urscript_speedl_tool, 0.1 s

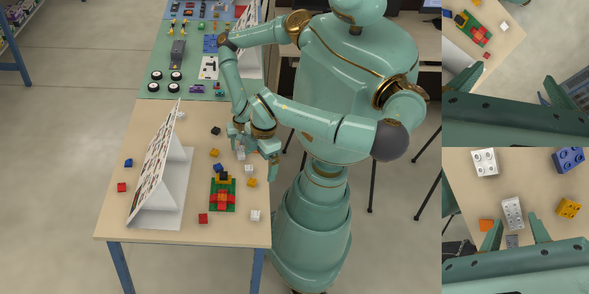R 83 1165 1189, 0 100 1, -99 0 -11, 47. L 112 838 787, 0 100 0, 47 0 -88, 110. Base. Camera 1213, 0 70 71, 100 0 0

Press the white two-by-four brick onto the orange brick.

speedl(in_tool([0.000, 0.000, 0.000, 0.00, 0.00, 0.00]), a=5) # right
rq_move(147) # right
speedl(in_tool([0.000, 0.000, 0.000, 0.00, 0.00, 0.00]), a=5) # left
rq_move(0) # left
set_base([0.000, 0.000, 0.00])
